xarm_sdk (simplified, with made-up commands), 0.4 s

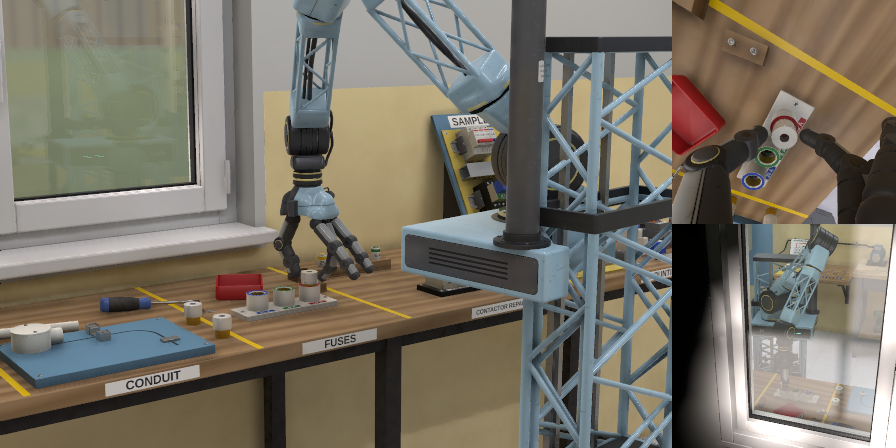R 522 138 75, -1 0 -100, -96 -29 1, 42, tips 0 -34 176, 30 123 158, 0 32 178, -30 123 159. Camera -1004 1473 547, 72 -67 -18, -68 -73 0
arm.set_servo_cartesian([522.3, 138.4, 75.5, 179.5, -0.1, -73.3])
arm.set_gripper_position(237)
arm.move_thumb(0.0, -34.0, 175.8)
arm.move_index(30.3, 123.1, 158.3)
arm.move_middle(0.0, 31.7, 177.8)
arm.move_ring(-30.3, 122.7, 158.6)

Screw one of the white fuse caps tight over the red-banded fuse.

arm.set_servo_cartesian([521.8, 138.7, 82.9, 179.5, 0.3, -28.3])
arm.set_gripper_position(241)
arm.move_thumb(0.0, -34.9, 176.0)
arm.move_index(30.3, 125.0, 156.6)
arm.move_middle(0.0, 31.8, 177.7)
arm.move_ring(-30.3, 124.7, 156.6)
